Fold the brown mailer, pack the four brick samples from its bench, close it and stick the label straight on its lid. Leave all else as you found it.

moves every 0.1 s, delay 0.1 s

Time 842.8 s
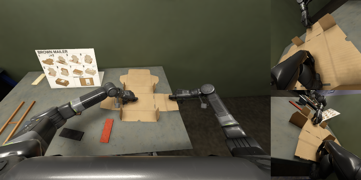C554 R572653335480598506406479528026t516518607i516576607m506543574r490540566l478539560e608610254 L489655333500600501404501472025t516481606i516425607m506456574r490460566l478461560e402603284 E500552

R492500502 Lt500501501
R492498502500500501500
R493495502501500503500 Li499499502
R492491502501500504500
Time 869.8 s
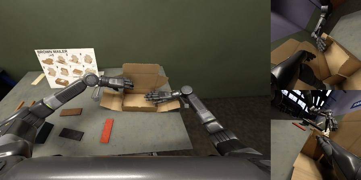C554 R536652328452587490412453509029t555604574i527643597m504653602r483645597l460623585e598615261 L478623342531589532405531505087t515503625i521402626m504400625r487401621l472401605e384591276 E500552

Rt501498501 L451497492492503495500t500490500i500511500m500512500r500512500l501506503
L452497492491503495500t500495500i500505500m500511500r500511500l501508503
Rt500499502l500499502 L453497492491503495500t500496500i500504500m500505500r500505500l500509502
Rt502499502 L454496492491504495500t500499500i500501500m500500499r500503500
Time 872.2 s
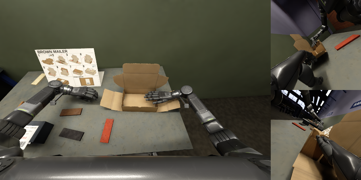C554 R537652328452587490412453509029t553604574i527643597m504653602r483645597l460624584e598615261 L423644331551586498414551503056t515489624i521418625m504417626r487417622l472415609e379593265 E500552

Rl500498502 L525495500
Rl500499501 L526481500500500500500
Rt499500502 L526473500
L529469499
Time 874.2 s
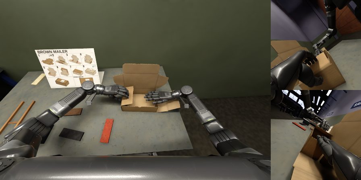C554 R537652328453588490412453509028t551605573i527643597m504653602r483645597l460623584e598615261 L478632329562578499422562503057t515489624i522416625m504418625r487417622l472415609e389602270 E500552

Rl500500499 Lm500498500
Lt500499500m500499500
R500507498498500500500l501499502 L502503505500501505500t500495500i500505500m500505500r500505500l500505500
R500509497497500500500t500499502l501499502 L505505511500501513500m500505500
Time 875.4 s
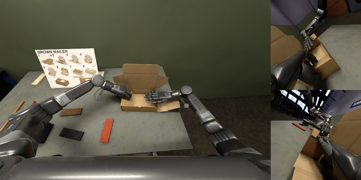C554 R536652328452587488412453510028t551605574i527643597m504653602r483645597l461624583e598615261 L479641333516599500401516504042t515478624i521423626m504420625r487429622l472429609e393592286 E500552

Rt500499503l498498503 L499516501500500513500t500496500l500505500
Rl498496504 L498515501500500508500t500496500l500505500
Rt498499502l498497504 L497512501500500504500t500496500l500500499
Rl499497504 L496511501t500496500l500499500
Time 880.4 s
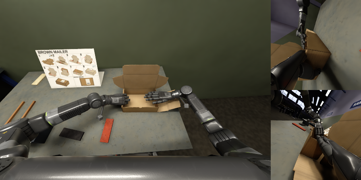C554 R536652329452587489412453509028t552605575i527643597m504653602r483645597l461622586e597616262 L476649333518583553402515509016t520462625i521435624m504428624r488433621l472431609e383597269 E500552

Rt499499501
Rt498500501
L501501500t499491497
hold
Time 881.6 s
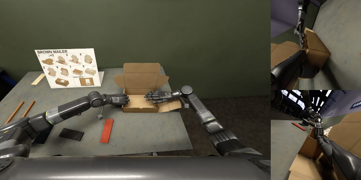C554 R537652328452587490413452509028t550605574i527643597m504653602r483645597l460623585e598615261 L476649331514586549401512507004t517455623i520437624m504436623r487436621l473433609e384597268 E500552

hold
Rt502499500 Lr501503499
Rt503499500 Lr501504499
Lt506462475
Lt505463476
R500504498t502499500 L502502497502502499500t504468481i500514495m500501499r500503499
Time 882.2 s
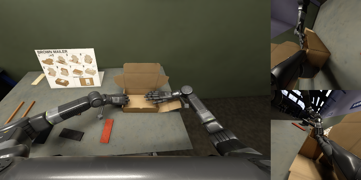C554 R537652328452587490413452509029t555604574i527643597m504653602r483645597l460623585e598615261 L476649331514586549401512507004t517455623i521437624m504436623r488436621l472434609e384597268 E500552

R500506498 L502503497503502499500t503472485i500512496m501500500r500502500
L501506497505502499500t503475487i499510497m500499500l500499501
Rt501500500l499498502 L500508496506502499500t502477489i499509498r500501500
Rt501500500 L500511496507502499500t502479490i499508498r500499500
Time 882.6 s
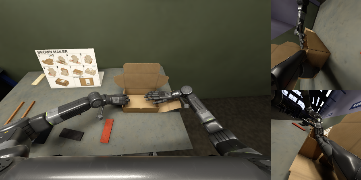C554 R536652329451587491413452508029t555604574i527643597m504653602r483645597l460624584e598616261 L476649332514585551401512508005t517456624i521437624m504435623r488436621l472433609e383597268 E500552

L500513496508502499500t501479490i500506498m500499501
L500515496508502499500t500479490
L500516495508502500500t500480491m500499501r500501500
Rl500499501 L500517495508503500500i500505498m500499500
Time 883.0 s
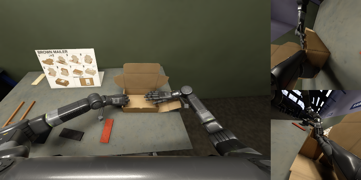C554 R536652329451587491413452508029t556604574i527643597m504653602r483645597l460623585e597616261 L476649332514583554401512507006t518456624i521437624m504434624r488435621l473432610e383598267 E500552

hold
Lt500480491
Rt500499501
Rl500499501
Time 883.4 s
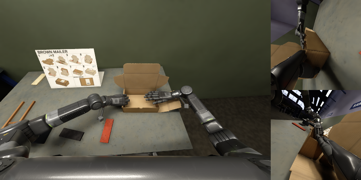C554 R536652329451587490413452508029t555604574i527643597m504653602r483645597l460622585e597616261 L476649332514582555401513507007t518457624i521437624m504433624r488435622l473432610e383598266 E500552

hold
Rt501499501 Lt500481491
Rt500499501l500499502 L500515496t500487495i499503499
Rl500500501 L500511496505503501500t500497499i500501500
L500506495502503501500t500501500i500499500m500499500r500499500l500499500
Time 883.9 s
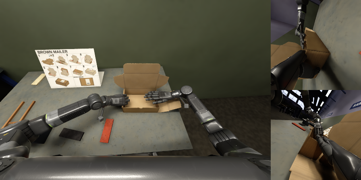C554 R536652329451587490413452508029t553604574i527643597m504653602r483645597l460623585e597616261 L476649332514583554401512507008t518457624i521437624m504433624r488435622l473432610e383598267 E500552

R501506499t502499501 L500502494500503500500t500501500i500498500m500498500r500498500l500498500
Rt503499501l500497503 L501496493497502500500t501501500i500498500m500497500r500497500l500497500
L502487496493501501500t501501499i500497500m500497500r500497500l500497500
Rt501499501l499497502 L504476500488500502500t500509500i500493501m500494501r500494500l500494500
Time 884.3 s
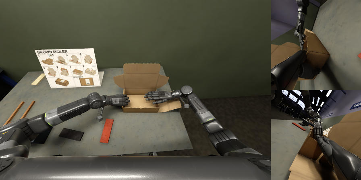C554 R536652329451587491413452508029t555604575i527643597m504653602r483645597l461622586e598616261 L477648330514586549401512508012t517460624i521435624m504430624r488433622l473430610e383597267 E500552

Rt501499500l498500500 L505466503485499504500t498517499r500497500l500497500
L505461503482498506500t498515500i500496501m500497501r500499500l500500499
Rt500499501 L504460503481498508500t498508500i500500501m500501500r500502500l500502500
Rl499499500 L503464503483498507500i500502500m500502500
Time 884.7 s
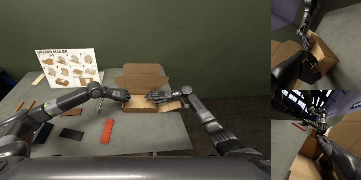C554 R536652329451587490413452508029t554604574i527643597m504653602r483645597l460623585e598616261 L478634330507596527400506504034t516476624i521428625m504426625r488430622l473428609e386591278 E500552

Rl499500500 L501477501489499505500i500503500m500504501
Rt501500501l499499500 L500491500m500504501
Rt500500501 Lt500499500
Rt497501500 Lm500502500
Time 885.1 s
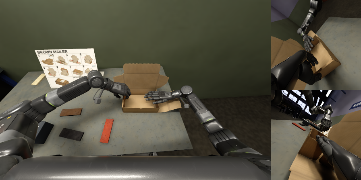C554 R536652328452587490413452508029t554604574i527643597m504653602r483645597l460623585e598616261 L478629329502598518400502502030t515476624i521431625m504430626r488431622l473428610e388588283 E500552

Rt498500500l499498502
Rl500499501 L503500501499498500500
L510498501496492499500
R500503499t500499501l500499501 L517496501494487499500
R500499499l499500501 L521495500492483499500
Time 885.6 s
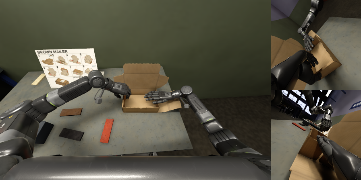C554 R536652328452587490413452508028t552605574i527643597m504653602r483645597l460622585e598616261 L480628329502599515400502496029t515475624i521431625m504431625r488431622l473428610e390589285 E500552

R500491499 L523496500491482500500
R501478499l500499502 L525498500491482500500
R500464500t502500500l501500500 L528503500492485499500
R500452500t503500500 L530517499495490499500
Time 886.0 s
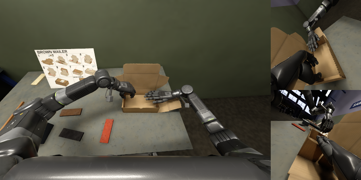C554 R536647328452587489412453509029t552604575i527643597m504653602r483645597l460622587e600614260 L489627329500600503404501473029t515475624i521431625m504431625r488431622l473428610e398592289 E500552

R502448500t503500500 L527533499498495500500
R511455500t502500500l500501499 L517546499
R517469500 L506547499
R513484500t501500500 L500540499
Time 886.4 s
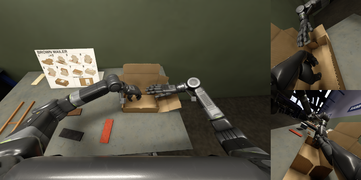C554 R539630328452587489412453509029t555604575i527643597m504653602r483645597l460623585e604609262 L498640329500600500406500467029t515475624i521431625m504431625r488431622l473428610e405600288 E500552

R504494499 L499527499
Rt501500500 L499518499
Rt497501500 L499512499
L500510499
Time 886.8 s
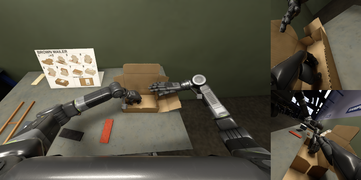C554 R541627328452587489412453509029t557604574i527643597m504653602r483645597l460623585e605609262 L498651329500600500406500467029t515475624i521432625m504431625r488431622l473428610e406603286 E500552

Rt499500500 L499511499i500499500
R500500500t501500500
Lt500501501
Rt501500500 Lt500497500i500501500m500501500
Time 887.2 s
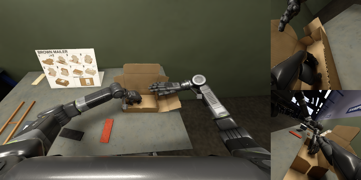C554 R541627329452587489412453509029t555604574i527643597m504653602r483645597l460623585e605609263 L499651329500600501406500467029t515476624i521433625m504432625r488431622l473428610e406603287 E500552

Lt500492499i500503500m500502500
Rt501500500 Lt501489498i500504499m500502499
Rt501499500 Lt501490498
Lt500491499i500503500
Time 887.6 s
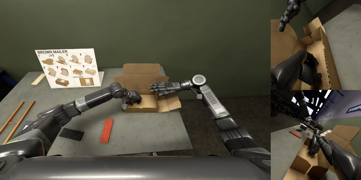C554 R541627329452587489412453509030t557603574i527643597m504653602r483645597l460623585e605609263 L498651329500600501406500467026t515475624i521435624m504434624r488431622l473428610e406603287 E500552

R500499501t499501500 Lt500494499i500500501m500499500
Lt500495500
Lt500496500i500497501
Lt500497500m500499501
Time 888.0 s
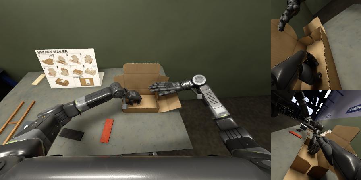C554 R541627329452587489412453509029t556604574i527643597m504653602r483645597l460623585e605609263 L498651329500600501406500467026t515475624i521437625m504432625r488431622l473428610e406603287 E500552

Lt500498500
Li500496500
Rt505496502i499498503m500499501
Rt520476515i497488512m500491508r500497504l500499501
Rt519446533i496475521m500479516r502487513l502496505
Rt492420545i495468522m500465520r504476518l506490511
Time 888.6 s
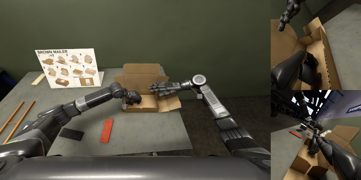C554 R541627329452587489412453509036t569591583i525636605m504647607r483643600l460622586e605609263 L498651329500600501406500467027t515476624i521434624m504433625r488431622l473428610e406603287 E500552

Rt447411535i497477514m500468515r504474517l509487513
Rt443435517i498486507m500478508l509487511
Rt464464501m500488502r501485506
Rt488486497l503495504
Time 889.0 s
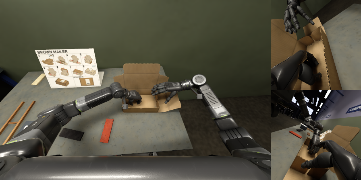C554 R541627329452587489412453509094t532501626i521609623m504613625r487616618l469610599e605609263 L498651329500600501406500467027t515476624i521434624m504433625r488431622l473428610e407603287 E500552

R500499501t493500500i500498501m500496500r501493502l501497502
R511498500t494509501i500493502m500492500r500492501l501494503 Lt500493499i500501500
R525495500502500500500t496510501i500489501m500488500r500488500l501491505 Lm500500499
R537494499503500500500t499512500i500487501m500489500r500488500
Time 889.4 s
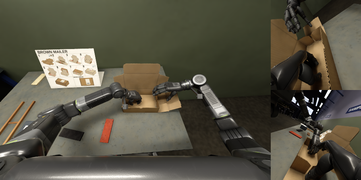C554 R542627328452587489412453509096t516493624i521604625m504604626r488605622l472603603e606608262 L498651329500600501406500467027t515476624i521434624m504433625r488431622l473428610e407603287 E500552

R541493499503499501500t500510500i500490500m500488500r500489500 Lt500493499
R541493499503499501500t500510500i500490500m500488500r500488500l500494503 Lt500492499i500502500m500500501
R540493499t500501500i500500499m500499500r500494500l500493502 Lt501490499i500503500m500501501
R539493499503500500500t500508500i500497500m500499500r500495500l500492502e515486494
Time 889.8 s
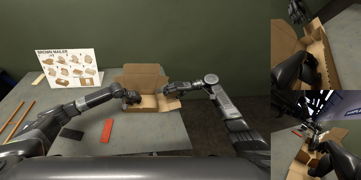C554 R559624328451587493413451506064t515508625i521587626m504587626r487587622l472593608e612604258 L498651329500600501406500467027t515476624i521434625m504433625r488431622l473428610e406603287 E500552

R540493499503499500500t500502500i500499500m500496500 Lt500491499i500501500
R539493499503499500500i500495500m500495500l500497500 Lt500494499m500499500
R540494500503499500500t500500499i500499500m500500499r500499500 Lt500496499i500498500
R540497500t500510499i500495500m500499500 Lt500497500m500498500
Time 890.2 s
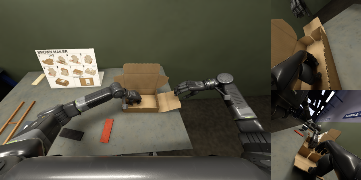C554 R573622327451587496413451504059t515511625i521585626m504584626r487584622l472586609e616600257 L498651329500600501406500467026t515475624i521435625m504434625r488431622l473428610e406603287 E500552

R539501499502500500500t500501500i500498500 Lt500497500
R535511499502500500500t500498500i500499500
R529522500 Lt500495499
R518521501 Lt500493499i500500501m500501500
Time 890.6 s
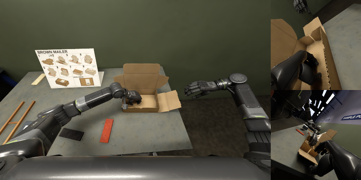C554 R589623326450587499413450502056t515512624i521583626m504584626r487584622l472585609e618597257 L498651329499600501406500467027t515476624i521435624m504432625r488431622l473428610e406603287 E500552

R507511501
Lt501491499i500501500
Lt501492499i500499500
Lt500494499i500498500m500499500
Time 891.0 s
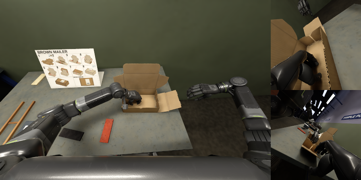C554 R593628326450587499413450502057t515511624i521583626m504583626r487584622l472585609e618597258 L498651329500600501406500467027t515476624i521435625m504433625r488431622l473428610e406603287 E500552

R499506501 Lt500496500
R497524502501500500500
R496541502 Lt500495499
R495547502501500500500 Lt500493499i500500501
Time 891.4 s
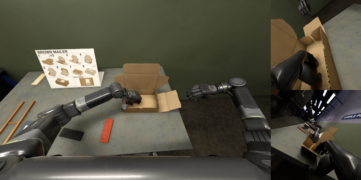C554 R592633327450587500413450501057t515511624i521583626m504583626r487584622l472585609e616599259 L498651329500600501406500467027t515476624i521435624m504432625r488431622l473428610e406603287 E500552

R493539502 Lm500501500
R485523501500499499500 Lt501491499i500501500
R478506501500500498500e499504494 Lt501492499i500499500
R474488501500500499500 Lt500493499
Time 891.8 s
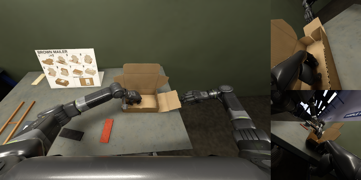C554 R588646327450587500413450501057t515511624i521583626m504583626r487584622l472585609e612603259 L498651329500600501406500467027t515476624i521436625m504433625r488431622l473428610e406603287 E500552

R474476501500500501500 Lt500495500i500498500m500499500
R472470501
R469469501
R466472501
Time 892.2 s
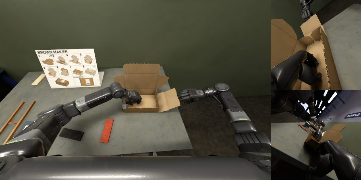C554 R578637327450587500413450501057t515511624i521583626m504583626r487584622l472585609e614603256 L498651329500600501406500467027t515476624i521434624m504432625r488431622l473428610e406603287 E500552

R463475501 Lt500494499i500500501
R460480501500500501500 Lt501493499m500501500
R458485501500500503500m499500499
R456491502500500506500 Lt500494499i500499500
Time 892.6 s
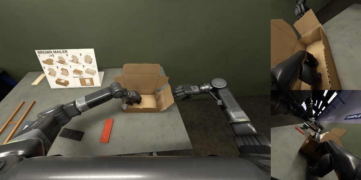C554 R566629327450587500413450501057t515511624i521583626m504583626r487584622l472585609e613604255 L498651329500600501406500467027t515476624i521435625m504432625r488431622l473428610e406603287 E500552

R457496502500500508500 Lt500495500m500499500
R459502501500500511500 Lt500497500i500498500
R464507501500500513500
R468511501500500512500m500501501e481517498 Lt500497500
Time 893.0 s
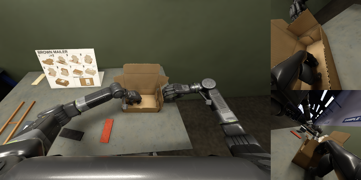C554 R548627327440580500420440500057t515511624i521583626m503583625r487584622l472585609e605612256 L498651329500600501406500467027t515476624i521434625m504432625r488431622l473428610e406603287 E500552

R471512501500500508500 Lt500495499i500499500
R475511501500500499500 Lt500494499i500500501m500501500
R479509501500500493500
R487505501m501501500 Lt501492499i500501500
